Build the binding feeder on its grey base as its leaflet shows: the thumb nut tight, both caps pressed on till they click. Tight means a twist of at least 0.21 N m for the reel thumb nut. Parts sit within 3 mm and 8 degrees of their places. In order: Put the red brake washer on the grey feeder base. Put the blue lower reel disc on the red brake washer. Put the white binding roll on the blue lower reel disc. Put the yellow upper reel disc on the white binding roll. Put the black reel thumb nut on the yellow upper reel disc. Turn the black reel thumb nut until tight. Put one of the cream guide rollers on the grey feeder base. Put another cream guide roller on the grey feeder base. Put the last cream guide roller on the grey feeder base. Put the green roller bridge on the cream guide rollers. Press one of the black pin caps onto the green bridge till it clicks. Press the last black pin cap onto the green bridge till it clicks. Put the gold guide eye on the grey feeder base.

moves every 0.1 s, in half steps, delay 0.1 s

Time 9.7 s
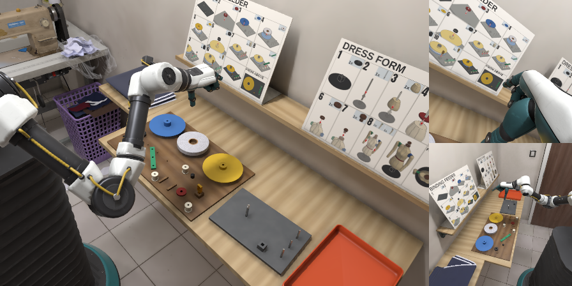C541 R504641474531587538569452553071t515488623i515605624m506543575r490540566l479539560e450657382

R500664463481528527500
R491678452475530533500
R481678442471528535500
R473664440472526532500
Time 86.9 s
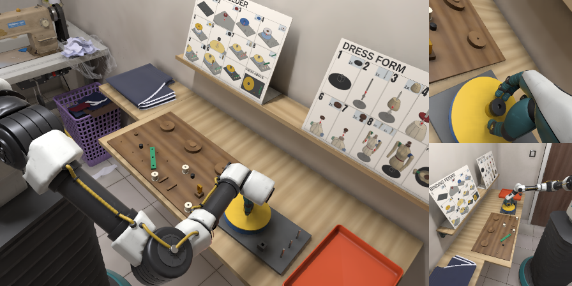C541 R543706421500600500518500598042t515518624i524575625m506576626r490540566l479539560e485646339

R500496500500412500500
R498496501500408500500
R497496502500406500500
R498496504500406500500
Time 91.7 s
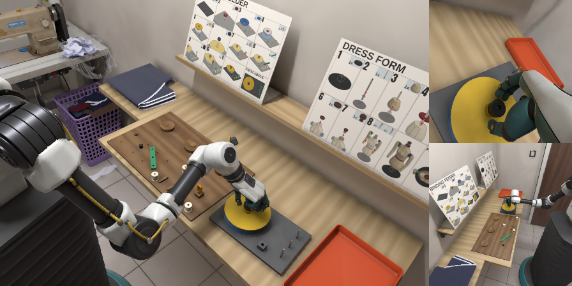C541 R543707421500600499599500488042t515518624i524576626m507576625r490541562l479539556e466674367

R498496501502380499500r500500502
R497496499503382501500l500500502
R498496501503392501500r500499501
R500494500503408501500r500499501
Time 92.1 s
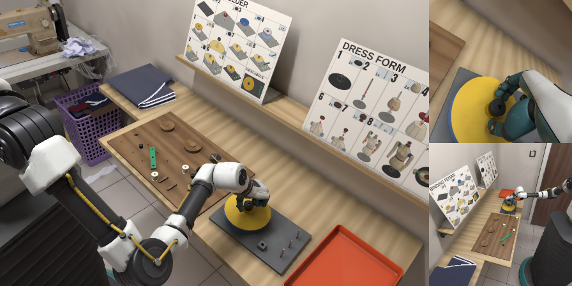C541 R542707421500600499578500563042t515518624i524576626m506576625r490541565l479539559e475660342

R501494502503420501500r500499501
R500496500501424502500
R500496500501424502500
R500496500501424502500
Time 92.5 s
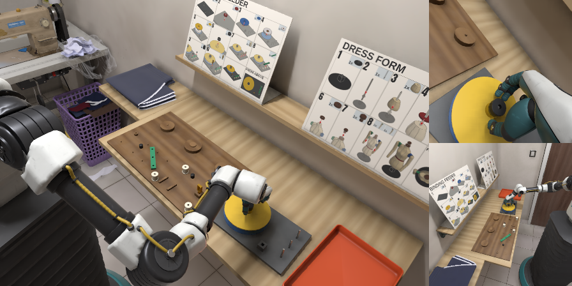C541 R542707421500600499540500591042t515518624i524576626m506576625r490540566l478539559e483647337

R500496500500422500500
R499496503500416500500
R499496503500410500500
R499496503501406502500
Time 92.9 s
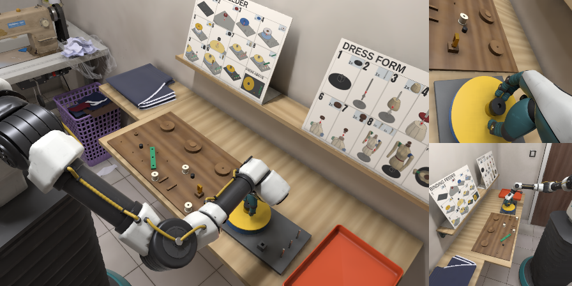C541 R543707421500600500483500599042t515518624i524576626m506576625r490540566l479539559e487648347

R498496501500406500500
R497496502500408500500t500504500i500495500m500495500
R494496501498422501500
R494496501498440501500t500504500i500494500m500495500
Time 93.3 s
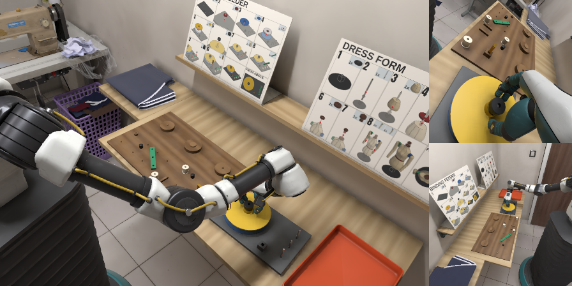C541 R544707421500600502430499571037t515520624i524573626m506573625r490540566l479539559e491649371

R495496499497450499500t500504500i500494500m500495500
R494494497496464498500i500494500m500495500
R494494497497480499500t500503500i500499499m500495500
R494494494t500504500i499500499m500495500
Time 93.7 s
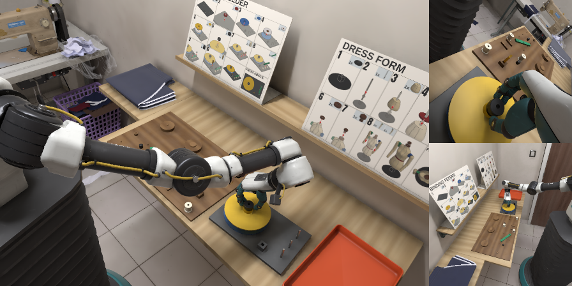C541 R543707422500600501412499547028t515524624i524568626m506567625r490540566l479539559e493641391

Rm500499500
Rt501500500
Rt502513497i499492499m499492497r500500499l500500499
R495496496499504498500t503524492i499486497m499486494r500500497l501500497
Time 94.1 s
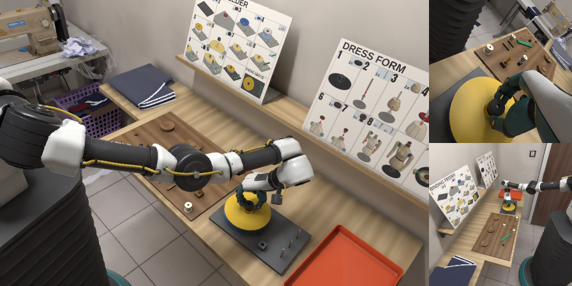C541 R543707422499600501411499546027t515526624i524570625m506567626r490540566l478539559e493639393

R495496496499518498500t503526491i499485496m499484493
R495496496499534498500t502522493i498488497m500487495r500500497l501501497
R495496496500544500500t501518494i498490497m500489495r500500497l501501497
R495496496500558500500t502515496i498492498m500491497
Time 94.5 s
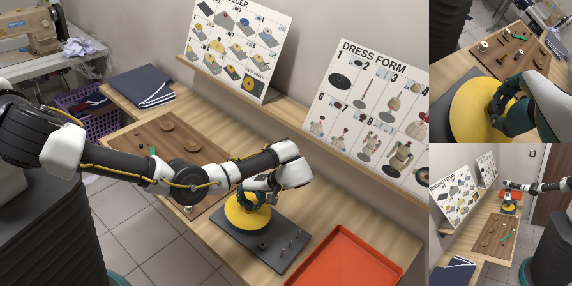C541 R543707422500600500419500558023t514528624i524568625m506565625r490540562l479539556e492644386

R497496495500576500500t502512496i499493498m500492497r500500497l500500498
R495496496499590498500t502510498i499494499m500493498l500500498
R495496496502594499500t501509498m501494498r500501497l500500498
R494496497502596499500m501492498l500501498
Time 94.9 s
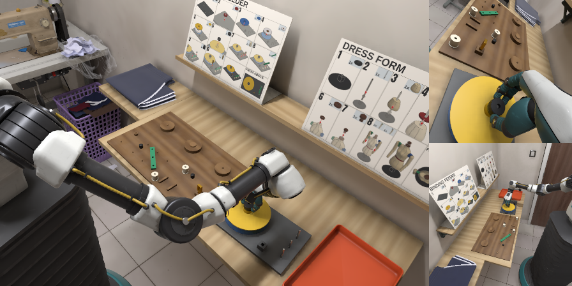C541 R543707421500600499456501590024t514528624i524568625m506566625r490540559l479540553e489650364

R495496499502592499500m500493497
R495498499500586500500t501508498m500493497r500501499l500501499
R496498500502580499500t502507498i499495498l500501499
R496498500502578499500r500501499
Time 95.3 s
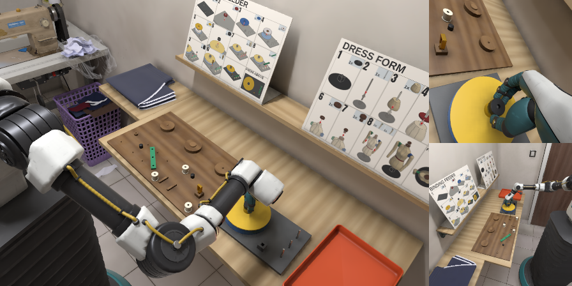C541 R543707421500600499512501599024t514528624i524568626m506566625r490541557l478541551e486647343

R494496501502578499500t501508498r499501499
R494496501502580499500t501513497i498493499m500491497r499501499
R495496503502584499500t502517495i498491498m499489496
R495498503500596500500t502518495r500501500
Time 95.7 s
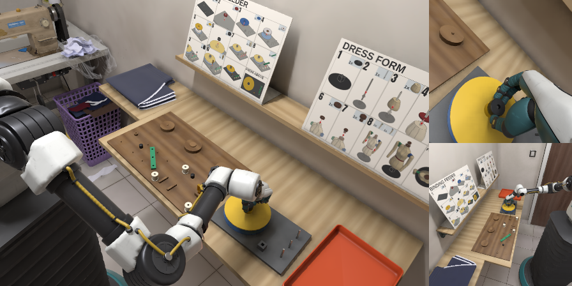C541 R543707421500600500560500580024t514527624i524567625m506566625r490542556l478542551e481649337

R495498503500608500500t502516496
R497496502500618500500t502515496i499493498m500491497
R498496504499622498500
R498496504499624498500t502514496m501492497
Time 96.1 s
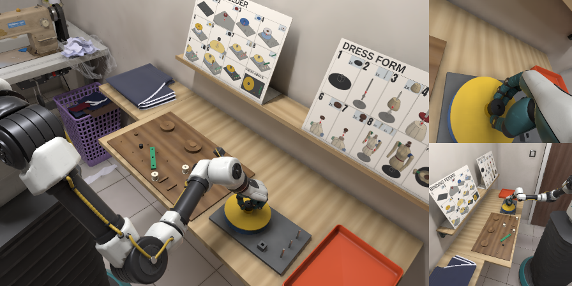C541 R543707421499600500595500533023t514527624i524567625m505565625r490543556l478542551e471665348

R498498504499626498500t502513497i498494499m500493498
R498498504500624500500i498495499m500494498
R498496504498620501500t502513497
R498496504498606501500t502512497i499496499
